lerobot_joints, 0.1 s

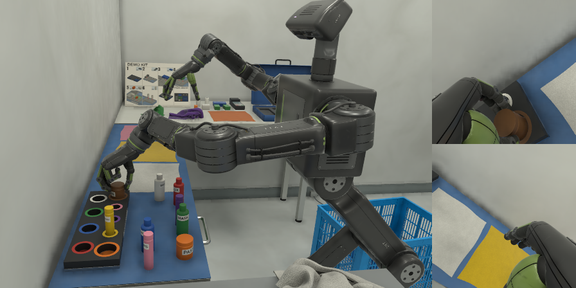R joints 46 88 -14 123 86 -87 33, 383 -379 1059, 0 0 -100, 100 0 0, 96, tips 15 -12 123, 21 106 124, 4 106 125, -13 107 122, -28 104 102. L joints 83 6 -90 72 -132 74 -108, 597 -44 858, 1 0 -100, -100 0 -1, 33, tips 15 -21 124, 23 -69 126, 6 -69 125, -10 -42 56, -22 -42 51. Torso joints 353. Base. Camera 491 934 1321, -17 -93 -32, -98 17 5
{"right_j1.pos": 46.1, "right_j2.pos": 88.3, "right_j3.pos": -13.6, "right_j4.pos": 122.9, "right_j5.pos": 86.2, "right_j6.pos": -87.1, "right_j7.pos": 33.3, "right_grip.pos": 100, "right_thumb_x.pos": 15.0, "right_thumb_y.pos": -12.0, "right_thumb_z.pos": 123.1, "right_index_x.pos": 21.1, "right_index_y.pos": 105.6, "right_index_z.pos": 124.2, "right_middle_x.pos": 4.0, "right_middle_y.pos": 106.3, "right_middle_z.pos": 125.3, "right_ring_x.pos": -12.5, "right_ring_y.pos": 106.7, "right_ring_z.pos": 121.6, "right_little_x.pos": -28.2, "right_little_y.pos": 104.4, "right_little_z.pos": 102.2, "left_j1.pos": 82.6, "left_j2.pos": 6.0, "left_j3.pos": -89.6, "left_j4.pos": 72.3, "left_j5.pos": -132.4, "left_j6.pos": 73.8, "left_j7.pos": -107.6, "left_grip.pos": 34, "left_thumb_x.pos": 15.0, "left_thumb_y.pos": -21.1, "left_thumb_z.pos": 124.3, "left_index_x.pos": 23.4, "left_index_y.pos": -69.1, "left_index_z.pos": 125.5, "left_middle_x.pos": 5.8, "left_middle_y.pos": -68.8, "left_middle_z.pos": 125.1, "left_ring_x.pos": -10.3, "left_ring_y.pos": -42.1, "left_ring_z.pos": 55.8, "left_little_x.pos": -22.0, "left_little_y.pos": -41.5, "left_little_z.pos": 51.0, "t1.pos": 352.8, "forward.pos": 0.0, "left.pos": 0.0, "turn_left.pos": 0.0}

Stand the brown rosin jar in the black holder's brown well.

{"right_j1.pos": 46.1, "right_j2.pos": 88.3, "right_j3.pos": -13.6, "right_j4.pos": 122.9, "right_j5.pos": 86.2, "right_j6.pos": -87.1, "right_j7.pos": 33.3, "right_grip.pos": 100, "right_thumb_x.pos": 14.9, "right_thumb_y.pos": -12.0, "right_thumb_z.pos": 123.1, "right_index_x.pos": 21.1, "right_index_y.pos": 105.6, "right_index_z.pos": 124.3, "right_middle_x.pos": 3.9, "right_middle_y.pos": 106.3, "right_middle_z.pos": 125.3, "right_ring_x.pos": -12.6, "right_ring_y.pos": 106.7, "right_ring_z.pos": 121.6, "right_little_x.pos": -28.2, "right_little_y.pos": 104.3, "right_little_z.pos": 102.2, "left_j1.pos": 82.0, "left_j2.pos": 6.0, "left_j3.pos": -90.0, "left_j4.pos": 72.1, "left_j5.pos": -132.9, "left_j6.pos": 73.3, "left_j7.pos": -107.2, "left_grip.pos": 19, "left_thumb_x.pos": 16.0, "left_thumb_y.pos": -33.2, "left_thumb_z.pos": 122.2, "left_index_x.pos": 22.6, "left_index_y.pos": -62.8, "left_index_z.pos": 124.3, "left_middle_x.pos": 6.5, "left_middle_y.pos": -62.5, "left_middle_z.pos": 123.3, "left_ring_x.pos": -10.6, "left_ring_y.pos": -42.3, "left_ring_z.pos": 55.6, "left_little_x.pos": -21.5, "left_little_y.pos": -41.5, "left_little_z.pos": 50.9, "t1.pos": 352.9, "forward.pos": -0.2, "left.pos": 0.0, "turn_left.pos": 0.0}
